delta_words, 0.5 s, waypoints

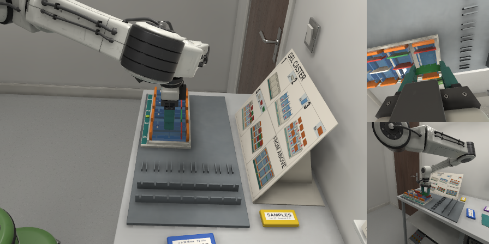R -14 616 909, 0 100 0, 0 0 -100, 59. Base. Camera 707, 3 57 82, 100 -5 0

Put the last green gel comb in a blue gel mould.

R left 1 down 20 tipnear 1 close 10 B500500500
